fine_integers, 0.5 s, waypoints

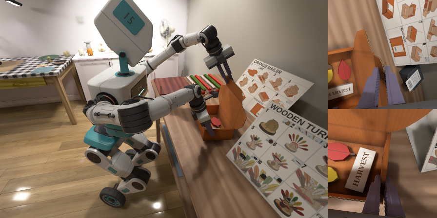R 546 -74 52, 44 14 -89, 29 -96 0, 9. L 595 123 256, 52 16 -84, 80 25 55, 13. Base. Camera 475 -700 585, -22 80 -56, 96 27 0
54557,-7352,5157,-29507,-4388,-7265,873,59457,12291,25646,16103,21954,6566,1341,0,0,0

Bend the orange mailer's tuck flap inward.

54549,-7334,5156,-29490,-4409,-7281,39,58991,12136,25467,16059,21970,6582,18,-9,-1,0
